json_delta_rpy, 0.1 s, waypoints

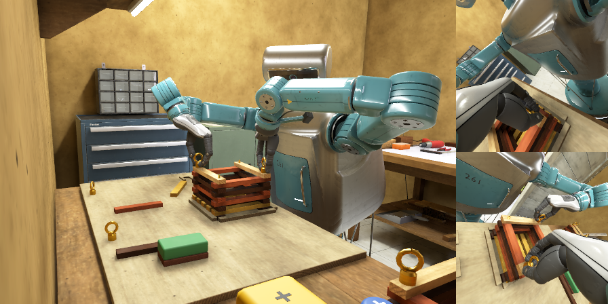R 510 8 139, 1 -1 -100, -55 84 -1, 9, tips 15 36 123, 22 59 125, 4 61 124. L 370 151 139, 0 -1 -100, 36 93 0, 5, tips 16 -37 123, 21 -53 124, 4 -60 125. Base. Camera 877 891 338, -46 -87 -18, -89 46 1

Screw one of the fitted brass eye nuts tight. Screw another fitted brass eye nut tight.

{"right": {"position": {"x": 0.5, "y": 0.6, "z": 0.5}, "rotation": {"roll": 0.5, "pitch": -0.1, "yaw": -18.0}, "grip": 0.00, "thumb": {"thumb_x": 3.0, "thumb_y": 24.0, "thumb_z": -10.0}, "index": {"index_x": -1.0, "index_y": -16.0, "index_z": -7.0}, "middle": {"middle_x": 0.0, "middle_y": -8.0, "middle_z": -3.0}}, "left": {"position": {"x": 0.6, "y": 2.0, "z": 0.0}, "rotation": {"roll": 0.5, "pitch": -0.1, "yaw": -18.0}, "grip": 0.00, "thumb": {"thumb_x": -4.1, "thumb_y": -10.7, "thumb_z": -3.9}, "index": {"index_x": -0.5, "index_y": 3.0, "index_z": -1.0}, "middle": {"middle_x": 0.9, "middle_y": 9.0, "middle_z": -4.0}}, "base": {"forward": 0.1, "left": -0.2, "turn_left": 0.0}}
